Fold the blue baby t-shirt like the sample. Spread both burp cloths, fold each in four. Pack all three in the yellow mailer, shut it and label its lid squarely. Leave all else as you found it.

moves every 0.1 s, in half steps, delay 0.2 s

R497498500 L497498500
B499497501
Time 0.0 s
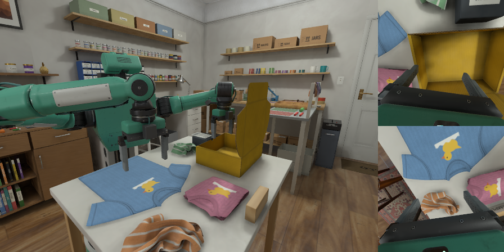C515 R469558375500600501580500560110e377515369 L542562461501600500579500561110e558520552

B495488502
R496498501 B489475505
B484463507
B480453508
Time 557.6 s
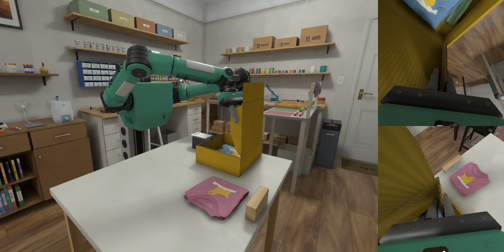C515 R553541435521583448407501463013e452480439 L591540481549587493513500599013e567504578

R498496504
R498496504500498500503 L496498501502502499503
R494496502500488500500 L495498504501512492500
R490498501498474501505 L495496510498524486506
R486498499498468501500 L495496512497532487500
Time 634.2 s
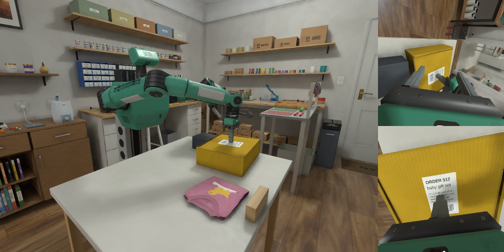C515 R555577473500600500445500416000e466501454 L555544515550572452552430451080e564523624

R472498516
R466500522
R469498519
R475498514
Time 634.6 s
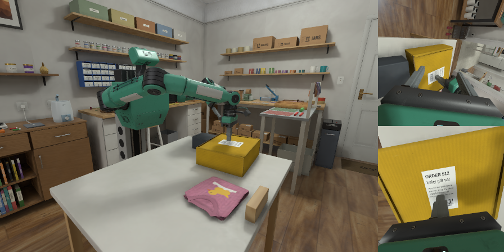C515 R552575475500600500445500416000e464498452 L555543515550571452552430451080e564522624

R485502507
R493506504
R497512500
R497514500
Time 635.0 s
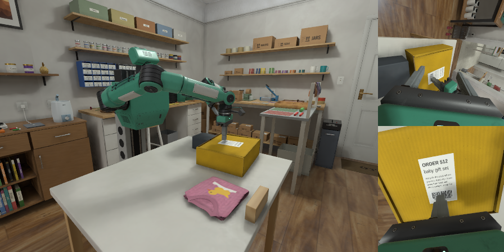C515 R547575478500600500445500416000e461496450 L555543515550571452552430451080e564522624

R497512500
R497508500
hold
hold
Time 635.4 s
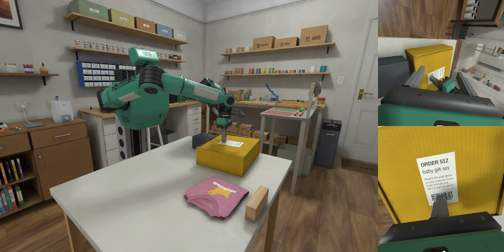C515 R547578479500600500445500416000e462497450 L555543515550571452552430451080e564522624

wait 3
R497498500 L500496500
R497486500 L503494503500500500503
R496472501 L502490506
R496462501 L501488507
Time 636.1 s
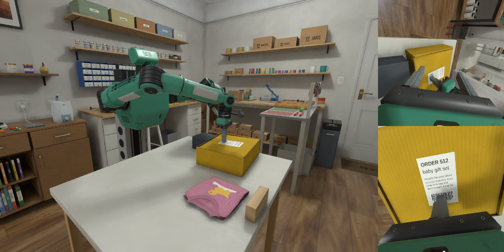C515 R547578479500600500445500416000e462497450 L555543515550571452552430451080e564523624

R496462501 L501488507
R497464500500500500510 L504488507500500500504
R492464497499502498500 L504488507501500502500
R486466493499502496508 L504486510
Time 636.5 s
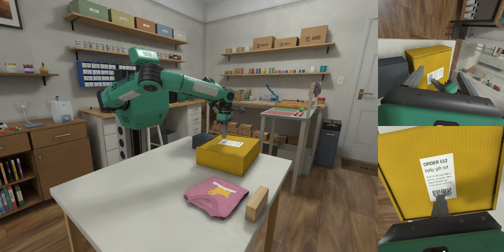C515 R547572479500600500445500416000e461494450 L556542516550571452552430451083e564522626

R477466488500502494500 L504486510504500502500
R470464484500502494509 L505484512504500502504
R462464477499502496500 L505484512
R454464474499500496509 L506484513501500502500
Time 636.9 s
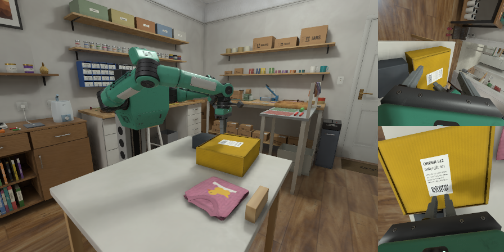C515 R545565477502600500444501417018e457490448 L558539518549573453553431450087e563521628

R445464471499500496500e447470467 L506482516503500503500
R440464467499502496509e440470465 L506480516503500503504
R434464464500502494500e434474464 L506480516503500503500
R432466461500502494509 L509482516
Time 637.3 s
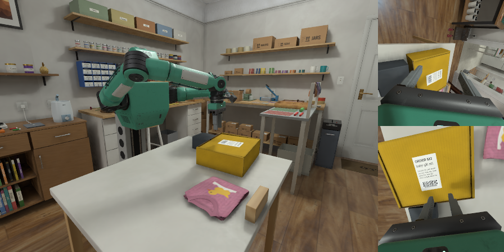C515 R536557472506600499444502417036e446483441 L560536521548574454554433448091e563519631

R429466458 L509482516501500502500
R426464458500502497510 L507480518503500503504
R424466458499502496500 L507480518
R422466456499502496509 L506480516503500500500
